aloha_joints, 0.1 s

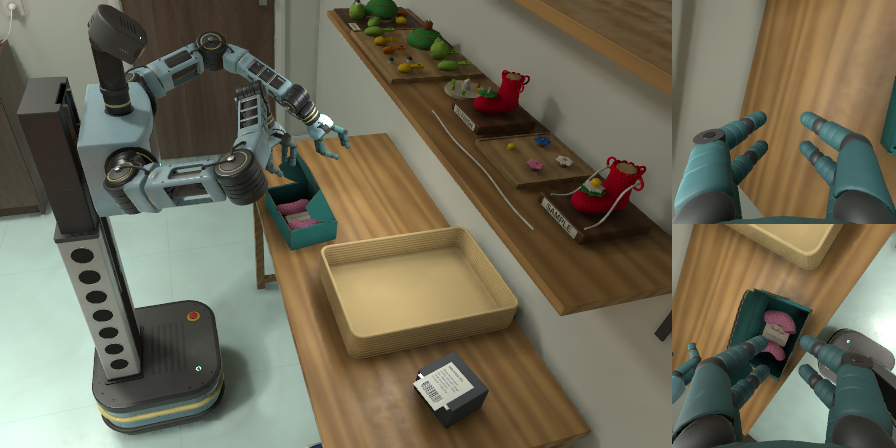R joints 110 32 -89 113 -89 95 49, 448 -76 265, 32 -6 -94, -82 -52 -25, 33, tips 19 -24 131, 19 24 131, -19 25 131, -19 -25 131. L joints 110 29 -121 83 -99 39 -105, 675 112 177, 62 -20 -76, -78 -27 -56, 34, tips 19 25 131, 19 -26 131, -19 -26 131, -19 26 131. Torso joints 648. Base. Camera 211 -1249 1070, 25 72 -64, 96 -28 7
[1.914, 0.509, -2.103, 1.446, -1.724, 0.678, -1.827, 0.31, 0.019, 0.025, 0.131, 0.019, -0.026, 0.131, -0.019, -0.026, 0.131, -0.019, 0.026, 0.131, 1.920, 0.562, -1.545, 1.968, -1.556, 1.657, 0.856, 0.29, 0.019, -0.024, 0.131, 0.019, 0.024, 0.131, -0.019, 0.025, 0.131, -0.019, -0.025, 0.131, 0.648, 0.000, 0.000, 0.000]

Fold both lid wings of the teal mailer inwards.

[2.012, 0.653, -2.119, 1.634, -1.788, 0.746, -1.607, 0.27, 0.019, 0.022, 0.131, 0.019, -0.022, 0.130, -0.019, -0.021, 0.130, -0.019, 0.022, 0.130, 1.913, 0.619, -1.565, 2.053, -1.631, 1.626, 0.661, 0.30, 0.019, -0.024, 0.131, 0.019, 0.025, 0.131, -0.019, 0.024, 0.131, -0.019, -0.024, 0.131, 0.648, 0.000, 0.000, 0.000]
